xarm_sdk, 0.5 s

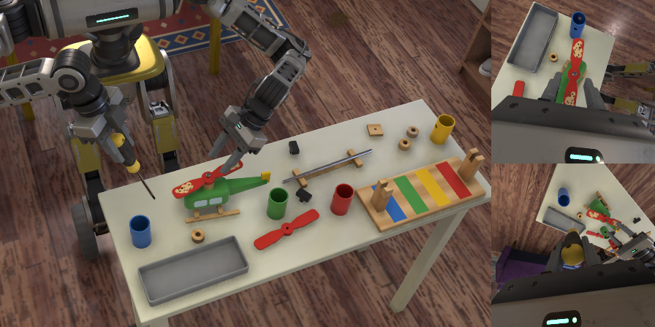R 449 -68 328, 21 29 -93, -75 66 4, 33. L 425 153 172, 11 -59 -80, -98 -19 0, 43. Base. Camera 1232 -174 1308, -55 27 -79, 36 93 7
right.set_servo_cartesian([448.8, -67.6, 328.4, 177.5, 20.9, -132.2])
right.set_gripper_position(252)
left.set_servo_cartesian([425.1, 152.6, 171.6, 179.8, -36.6, -79.1])
left.set_gripper_position(334)
base.move(0.0, 0.0, 0.0)

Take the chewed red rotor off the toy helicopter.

right.set_servo_cartesian([456.8, -123.5, 329.4, 175.7, 26.6, -135.7])
right.set_gripper_position(175)
left.set_servo_cartesian([422.1, 135.0, 162.8, 179.8, -36.6, -77.1])
base.move(-0.1, 0.0, 0.0)
